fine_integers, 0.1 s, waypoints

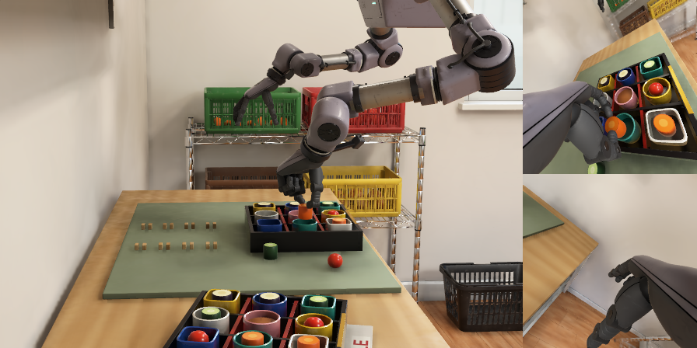R 340 -380 190, 0 0 -100, 100 0 0, 96, tips 15 -12 123, 26 105 124, 5 106 125, -16 106 122, -40 102 103. L 289 358 101, 0 0 -100, -48 88 0, 13, tips 15 -25 109, 22 -64 110, 5 -43 64, -12 -42 57, -27 -39 52. Base. Camera 490 1859 478, -7 -98 -20, -100 7 0
33981,-38002,18997,22213,22211,-24,9600,1502,-1206,12306,2592,10542,12444,500,10633,12532,-1610,10618,12174,-3972,10202,10318,28894,35843,10080,7699,-30438,-57,1309,1535,-2534,10885,2237,-6351,11001,500,-4335,6404,-1164,-4152,5655,-2745,-3880,5164,0,0,0

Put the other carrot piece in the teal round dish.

34070,-37955,18997,22215,22212,-1,9600,1499,-1201,12307,2591,10539,12445,500,10631,12533,-1610,10615,12175,-3972,10200,10320,28828,34944,9480,8112,-30328,-43,0,1644,-3042,10659,2237,-5656,10628,500,-4437,6328,-1159,-4206,5589,-2722,-3888,5151,21,-25,0
